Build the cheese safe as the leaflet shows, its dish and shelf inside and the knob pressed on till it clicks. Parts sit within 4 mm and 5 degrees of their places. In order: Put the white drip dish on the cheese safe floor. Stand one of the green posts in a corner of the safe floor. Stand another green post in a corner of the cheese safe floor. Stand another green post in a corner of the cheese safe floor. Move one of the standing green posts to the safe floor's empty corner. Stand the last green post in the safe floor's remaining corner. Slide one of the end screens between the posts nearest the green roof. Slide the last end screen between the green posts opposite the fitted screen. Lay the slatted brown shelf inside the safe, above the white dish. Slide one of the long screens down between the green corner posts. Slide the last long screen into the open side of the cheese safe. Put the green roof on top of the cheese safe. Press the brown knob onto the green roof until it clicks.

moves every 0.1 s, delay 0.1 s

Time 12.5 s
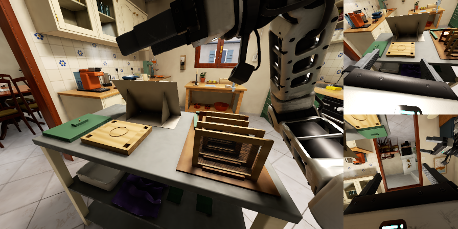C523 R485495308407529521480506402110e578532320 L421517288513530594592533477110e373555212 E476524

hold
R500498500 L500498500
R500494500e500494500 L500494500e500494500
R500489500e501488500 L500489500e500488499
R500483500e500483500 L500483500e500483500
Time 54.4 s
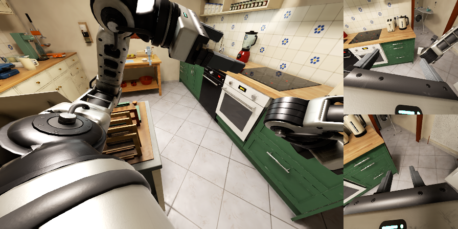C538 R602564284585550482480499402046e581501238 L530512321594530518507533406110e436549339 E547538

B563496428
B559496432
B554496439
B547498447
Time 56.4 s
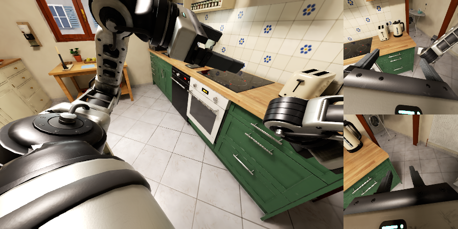C538 R601564285585550483480500402046e583501235 L529512321594530518507533406110e443549342 E547538

B538502559
B540502563
R500500500 B543503566
B545503570
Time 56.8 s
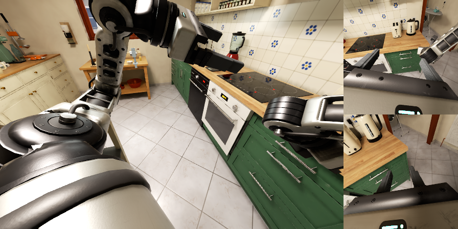C537 R601564285585550483480499402046e582502235 L529512321594530518507533406110e443549342 E547538

L500501502 B547503573
B549503575
B550503577
B551504580
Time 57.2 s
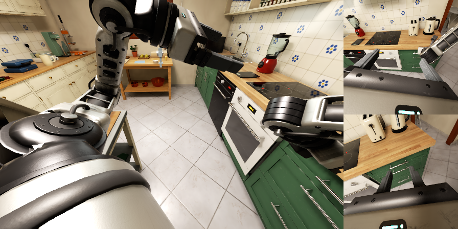C538 R601564285585550483480499402046e582502234 L529512321594530518507533406110e443549342 E547538

B553504582
R499500501 B554504584
B555504585
B555505585
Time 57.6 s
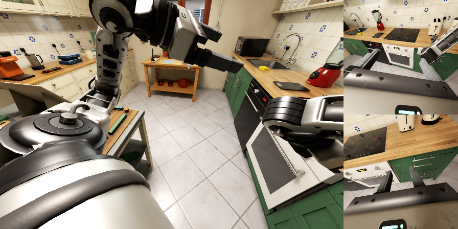C538 R601564285585550483480499402046e583502239 L529512321594530518507533406110e441549342 E547538

B556505586
B556505587
B556504587
B555504586
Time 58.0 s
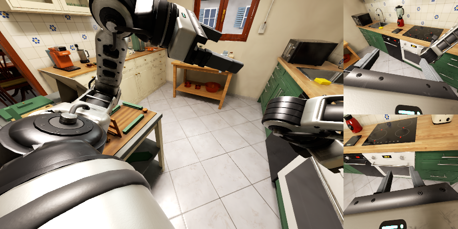C538 R601564285585550483480499402046e581502233 L529512321594530518507533406110e443549342 E547538

B555504586
L499500500 B555504585
B554504583
B553504582
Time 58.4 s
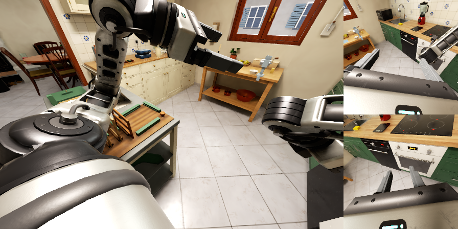C538 R601564285585550483480499402046e581502234 L529512321594530518507533406110e443549342 E547538

B552504580
B550504578
B549504576
B547503574
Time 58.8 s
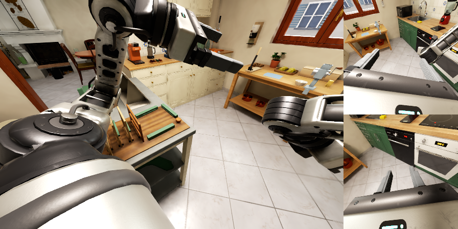C538 R601564285585550483480499402046e582502234 L529512321594530518507533406110e443549342 E547538

B545503570
B543503567
B541502564
R500500500 L500500500 B539502560
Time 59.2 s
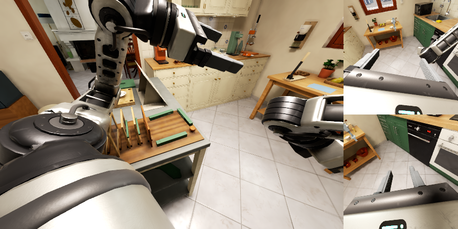C538 R601564285585550483480499402046e582502235 L529512321594530518507533406110e443549342 E547538

B537502556
R500500499 B534502552
B531501548
B528501543
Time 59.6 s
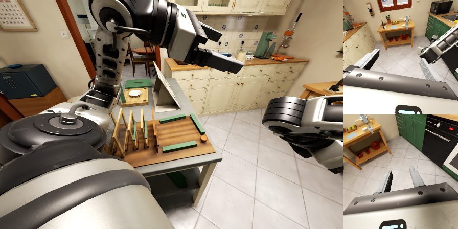C538 R601564285585550483480499402046e582502235 L529512321594530518507533406110e442549342 E547538

B525501538
B521501534
L500500500 B518500529
R500499499 B516500524
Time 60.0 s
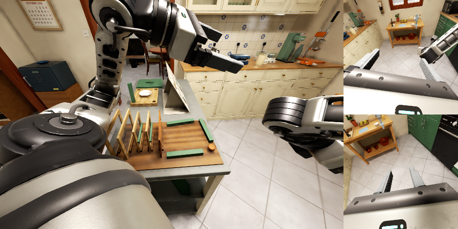C538 R601564285585550483480499402046e583502237 L529512321594530518507533406110e442549342 E547538

B513500519
L501500500 B509500514
R500500499 B505500509
hold
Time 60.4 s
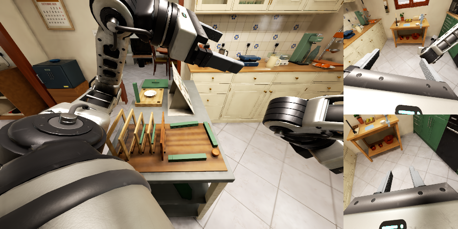C538 R601564285585550483480499402046e583501238 L530512321594530518507533406110e442549342 E547538

hold
hold
hold
hold
R502497495502502502500 L500507501499499504500
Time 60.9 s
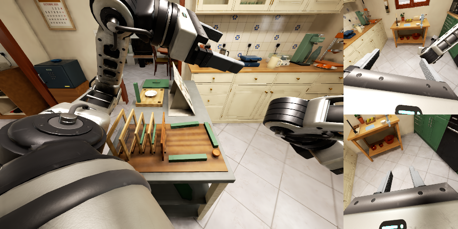C538 R601564285585550483480499402046e584501238 L530512321594530518507533406110e442549343 E547538

R505494488506504504500 L500517501498499509500
R510489476511507507500 L501534502497498517500
R513486466516511510500 L501549503495496524500
R515485460519513513500 L500558503494495528500
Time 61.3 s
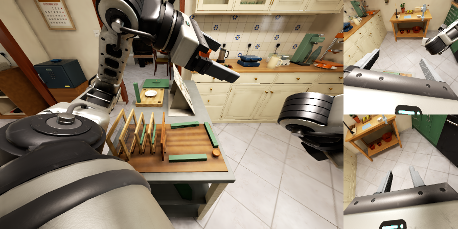C538 R603561279581556483475507404046e588499231 L530520321588543518505531405110e442547343 E547538

R516485458520514514500 L499561503494495529460
R517484458520514514500 L498561504494496529460e518502504
R516483459520514514500 L497560503494496529460e515497504
R516483459520514514500 L497559503494496530500e515491505
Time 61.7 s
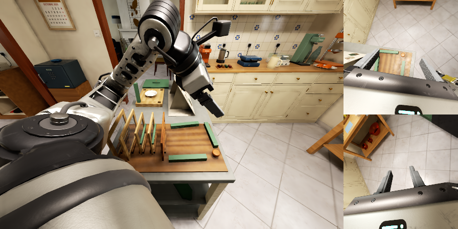C538 R610554262565575488453527416046e599496203 L530546323561577518499524403110e448547344 E547538

R517483458520515514500 L496558503494495530460e521490504
R517483459519515514500 L496558502494495530477e524493504
R516483461519514513500 L496557502494496529500e526495503
R514485466517512511500 L496557502494496529500e530495502
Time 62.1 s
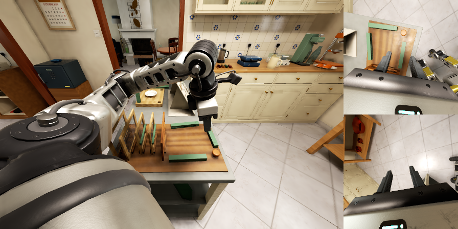C538 R617547244547588501430537439046e602503172 L528571324520597514498514401048e456544346 E547538

R511488472513510509500 L496556501494496530500e537496500
R508493481509507507500 L496555502494495529500e540495498
R506497489506504504500 L495553502494495528500e542498495
R503499495 L495546502495496524500e540504492
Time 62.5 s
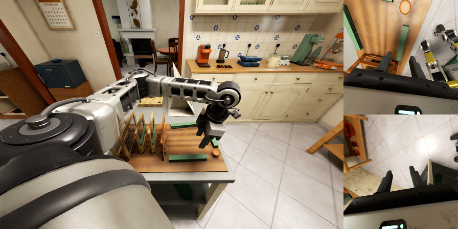C538 R621541232535593515417538459046e599512155 L527596325476597505500505400048e472542346 E547538

L496538501496498518500e532508491
L495528501498499509500e516505495
L495517500e504501499
L498507500e501499500
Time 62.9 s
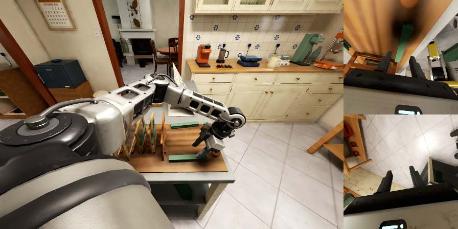C538 R622541230534593516416538460046e598514153 L525612326450586498503500400048e485544343 E547538

hold
L500500500500500500500
hold
L500500500
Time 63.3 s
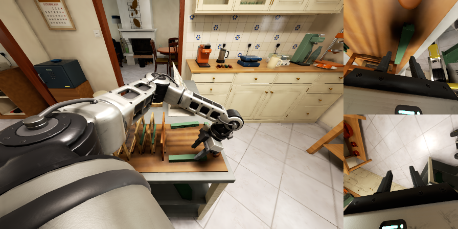C538 R622541230534593516416538460046e598513153 L524614326450586498503500400048e485543343 E547538

L501501500
L502502500
L499507500
L496513499
L494520499
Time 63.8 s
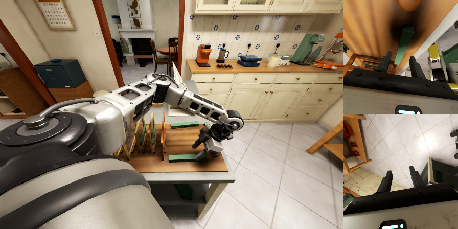C538 R622541230534593516416538460046e598513153 L524615326450587498503500400048e485544342 E547538

L492522500
L494518500
L496512500
L498506500501500500500
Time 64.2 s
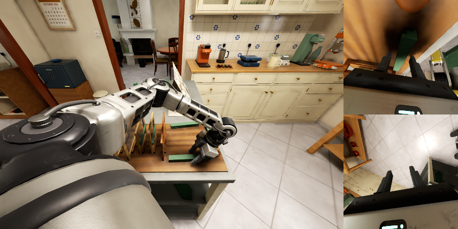C538 R622541230534593516416538460046e598513153 L521624325450586498503500400048e484548342 E547538

hold
hold
hold
L500499500500500500460
L500499500500500500460
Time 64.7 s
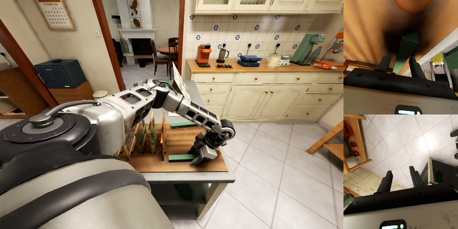C538 R622541230534593516416538460046e598513153 L521625325450586499503501400048e484549342 E547538

L500500500500500500460
L500500500500500500477
hold
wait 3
L500493500
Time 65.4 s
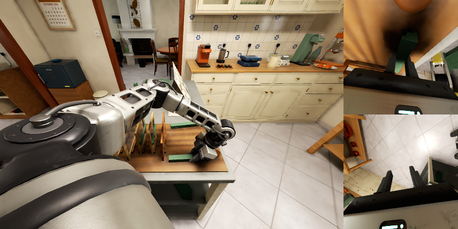C538 R622541230534593516416538460046e598513153 L521625325450586499503501400023e484549342 E547538

L500483500
L500468501
L499456503501498499500
L498450508502496497500
